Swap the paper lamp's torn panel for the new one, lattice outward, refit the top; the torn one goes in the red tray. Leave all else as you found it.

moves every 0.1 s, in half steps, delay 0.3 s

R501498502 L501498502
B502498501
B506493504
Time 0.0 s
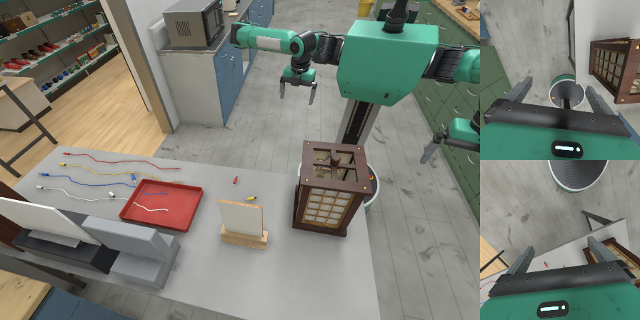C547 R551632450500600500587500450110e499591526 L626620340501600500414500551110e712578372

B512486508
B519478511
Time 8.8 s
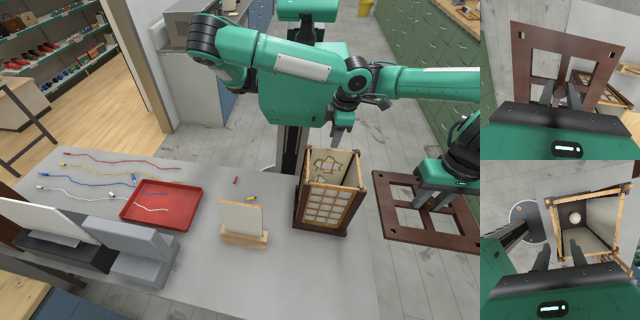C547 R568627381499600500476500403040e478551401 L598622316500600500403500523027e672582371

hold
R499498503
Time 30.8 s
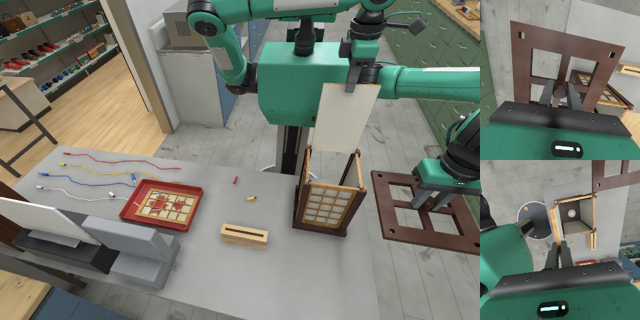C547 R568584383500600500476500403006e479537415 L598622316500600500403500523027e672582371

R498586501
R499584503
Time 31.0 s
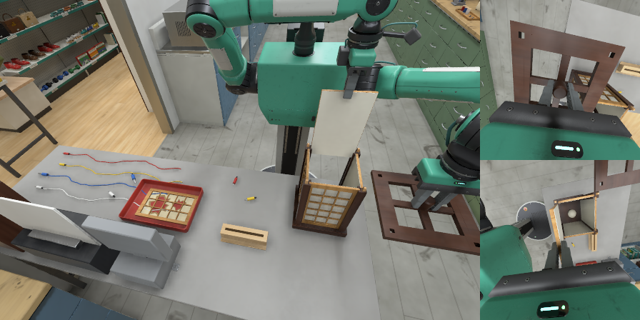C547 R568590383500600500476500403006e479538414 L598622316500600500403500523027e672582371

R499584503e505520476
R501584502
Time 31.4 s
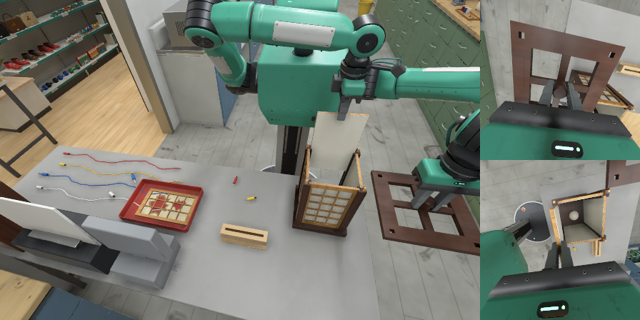C547 R568608383500600500476500403006e477542409 L598623316500600500403500523027e672582371

R498584501
R498578501e516524476
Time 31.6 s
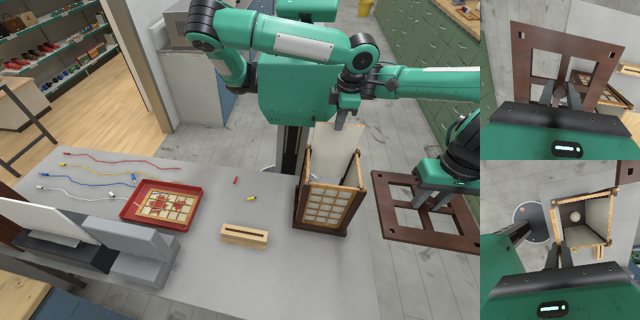C547 R568617383500600500476500403006e478544407 L598622316500600500403500523027e672582371

R499562503e516518484
R499546503e512516486
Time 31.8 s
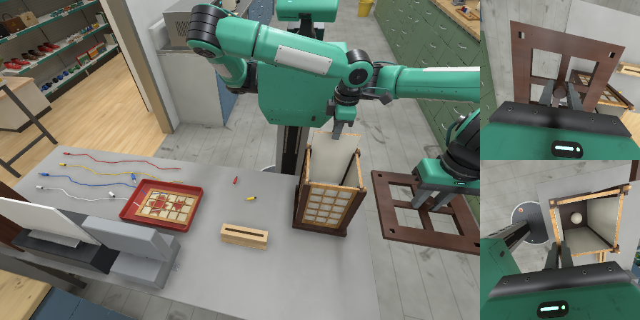C547 R568626383500600500476500403006e479547404 L598622316500600500403500523027e672582371

R499532503e508514486
R499522503e506512490
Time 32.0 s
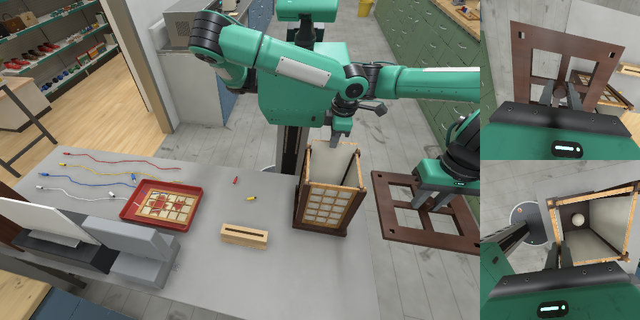C547 R568634383500600500476500403006e480549402 L598623316500600500403500523027e672582371

R498512501e503508494
Re501506495
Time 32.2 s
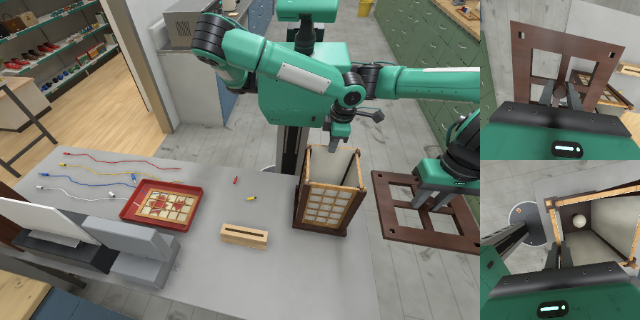C547 R568639383500600500476500403006e481551400 L598622316500600500403500523027e672582371

hold
hold
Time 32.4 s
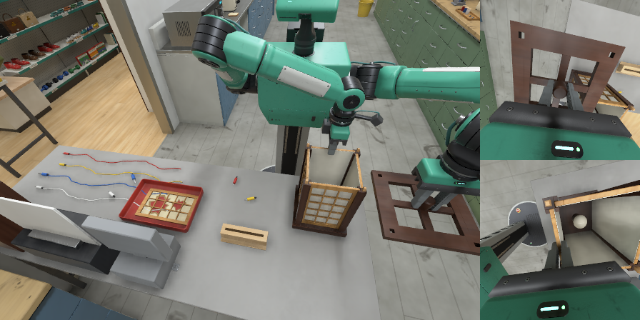C547 R568641383500600500476500403006e482551399 L598623316500600500403500523027e672582371

R498498504498500501524
hold
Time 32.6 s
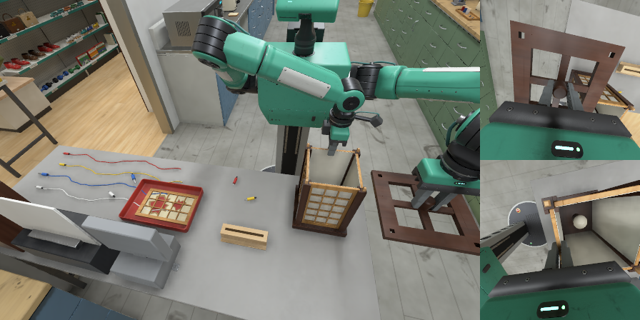C547 R568641383500600500476500403006e482552399 L598622316500600500403500523027e672582371

hold
hold
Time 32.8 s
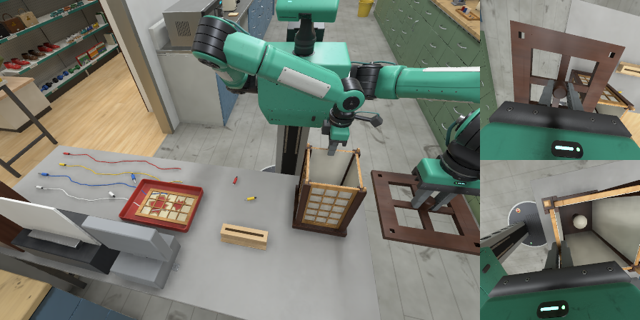C547 R568641383500600500476500403006e482552399 L598622316500600500403500523027e672582371

R499494503 L496496505
R499474503 L486498520
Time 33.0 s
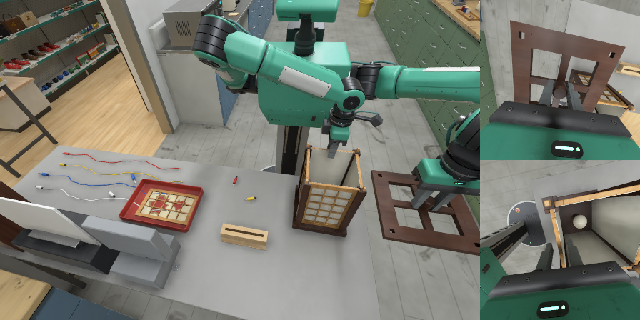C547 R568641383500600500476500403030e482551399 L598622316500600500403500523027e672582371

R496450505499500498505 L475498536
R482428508 L461498556
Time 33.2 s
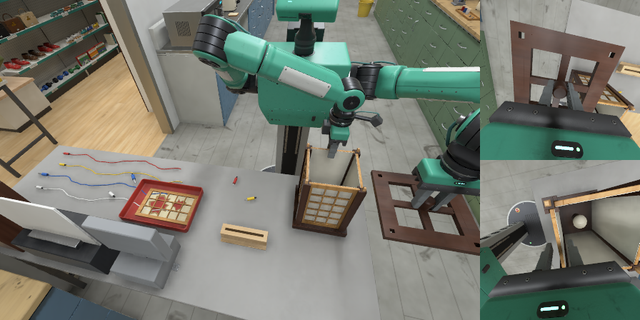C547 R568641383500600500476500403030e482551399 L598622316500600500403500523027e672582371

R463420515500500500503 L448498570
R434438525 L441498577e484484496
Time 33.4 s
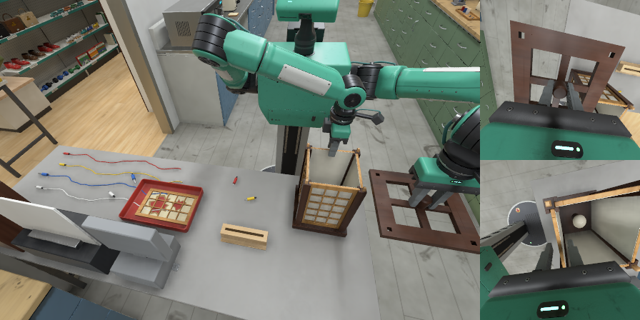C547 R568638383500600500476500403031e482551400 L596623319500600500403500523027e672582371

R410462532500500500504 L441500577e481480495
R399476534 L441500577e477482493
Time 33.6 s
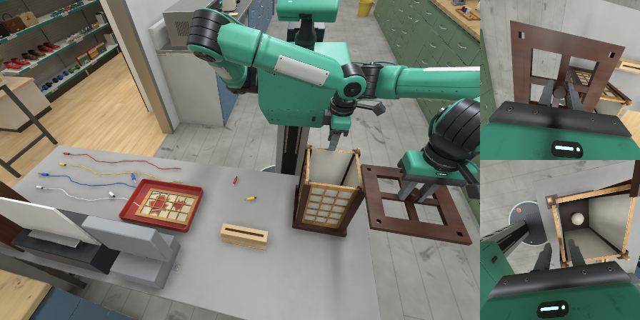C547 R566630384500600499476499403038e479549402 L592623325500600500403500523027e671582371

R398480535500500500503 L442500579e473484490
R399482537503500501500 L445500579e471482490
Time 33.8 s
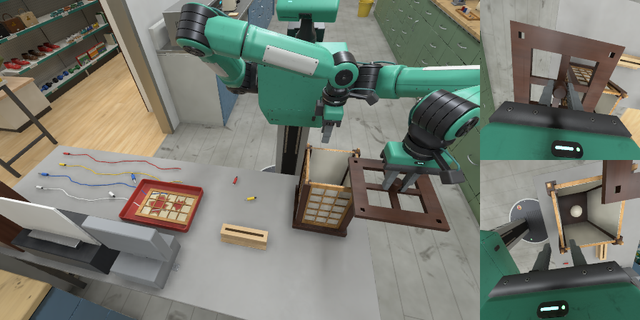C547 R558624386500600499476499403042e472546406 L586623332500600499403500523027e670580371

R400482536503500501503 L445500577e465480488
R400482536 L444500575e462480487
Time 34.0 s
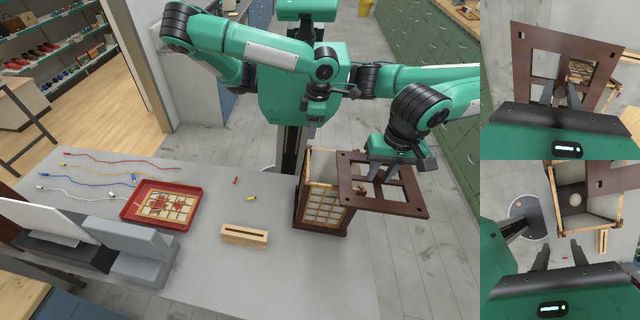C547 R547622389500600499476499403045e461546411 L580623340500600499403500523027e668578370

R404484534 L447500571e460480487
R421486528 L459500557e466482490
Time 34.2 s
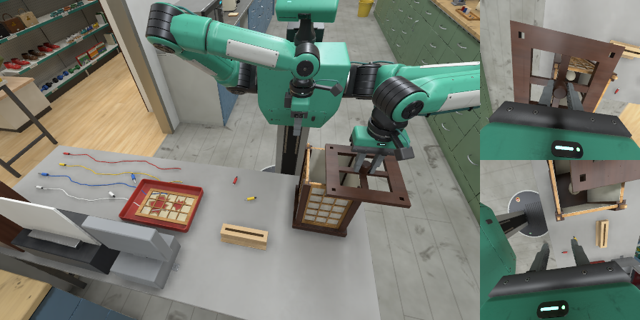C547 R537620393501600500476500403048e451546417 L574624348500600499403500523027e665576370

R445490521 L472500540
R474494511 L487500522
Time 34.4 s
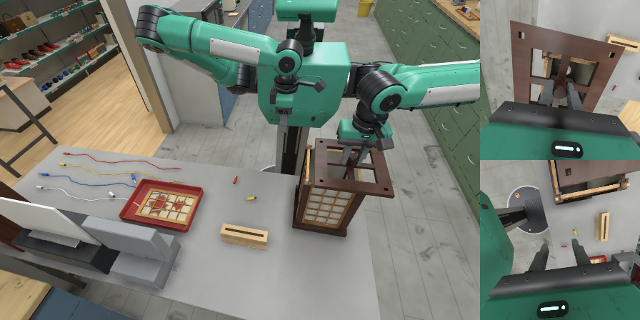C547 R527618396501600499476500403048e441548423 L568624356500600499403500523027e661573368

L498498508
hold
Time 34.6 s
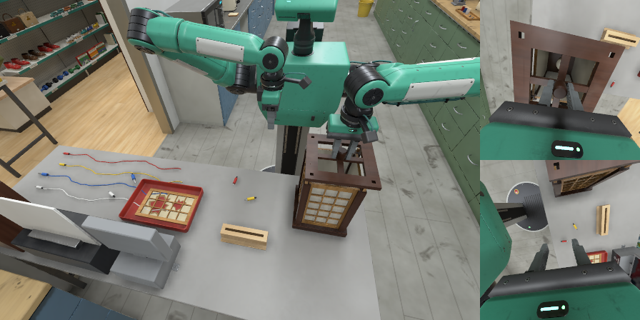C547 R519617399501600499476500403048e432551429 L564624361500600500403500523027e658571368

hold
hold
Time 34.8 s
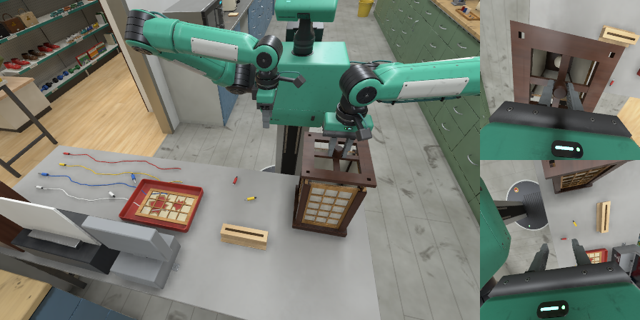C547 R516617399500600500476500403048e429552432 L563624363500600500403500523027e656570367

hold
L501514502
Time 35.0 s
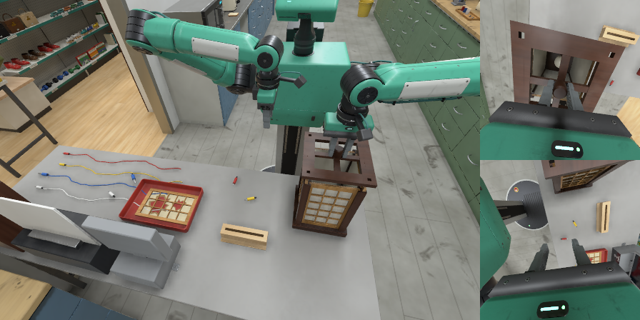C547 R517617399500600500476500403048e429552432 L563624363500600500403500523027e656570367

L501530502
L501534502
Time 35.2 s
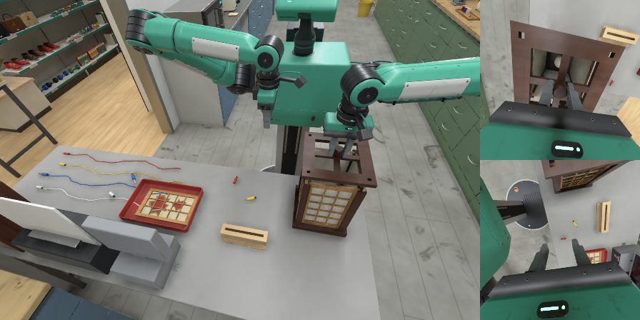C547 R517617399500600500476500403048e429552432 L563624363500600500403500523027e656570367

L501528502
L501522502
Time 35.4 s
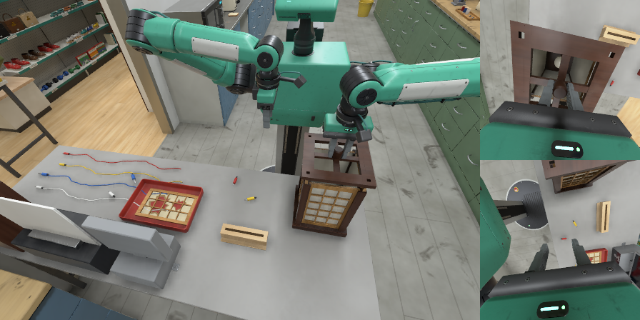C547 R517617399500600500476500403048e429552432 L563626363500600500403500523027e656571367

L499518503
L499510503
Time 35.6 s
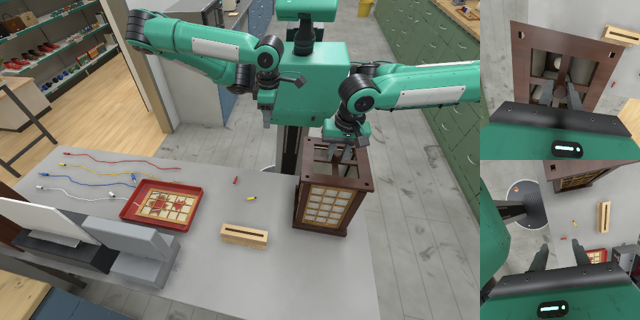C547 R517617399500600500476500403048e429552432 L563630363500600500403500523027e656573366

hold
L501498502
